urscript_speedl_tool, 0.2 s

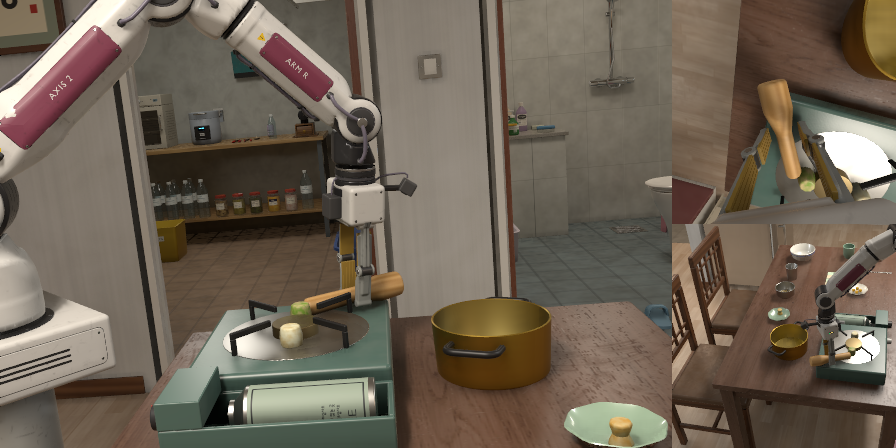R 0 334 1173, -9 99 8, 39 11 -92, 48. Camera 1174, -2 19 98, 100 9 0

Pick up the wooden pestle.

speedl(in_tool([0.002, 0.000, 0.002, 0.00, 0.00, 0.00]), a=5)
rq_move(170)
